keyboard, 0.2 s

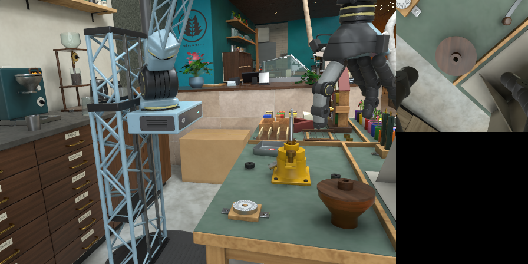R 304 109 607, -2 100 6, 90 -1 43, 116, tips 0 -73 176, 30 125 157, 0 66 178, -30 125 157. Camera 349, -1 21 98, 100 6 0

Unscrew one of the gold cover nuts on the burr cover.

> a7 r31 w25 i2 e13 x15 thumb 0 5 1 middle 0 -7 0
